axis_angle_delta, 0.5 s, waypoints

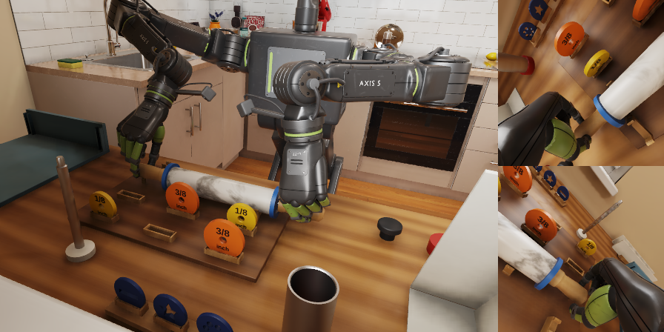R 526 -199 47, 3 -13 -99, 100 0 3, 18, tips 15 26 124, 15 73 125, 6 44 74, -10 40 66, -21 39 59. L 531 159 50, -52 26 -81, -84 -1 54, 9, tips 15 -31 123, 15 -66 125, 7 -45 63, -10 -43 56, -22 -42 51. Camera 1047 240 378, -84 -32 -44, -38 93 4

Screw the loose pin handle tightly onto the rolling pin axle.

right position: 0.1 0.0 0.0; rotation: -0.01 1.00 -0.01 12.8; gripper: 1.3; thumb: 0.0 0.6 0.0; index: 0.0 0.1 0.0; middle: 0.0 0.0 0.0; little: -0.1 0.0 -0.1
left position: -0.5 0.1 -0.3; rotation: 0.05 -1.00 0.02 21.9; gripper: 0.0; thumb: 0.3 -1.8 -0.6; index: 0.3 2.0 -0.6; middle: 0.0 0.0 0.0; ring: 0.0 0.0 0.0; little: 0.0 0.0 0.0
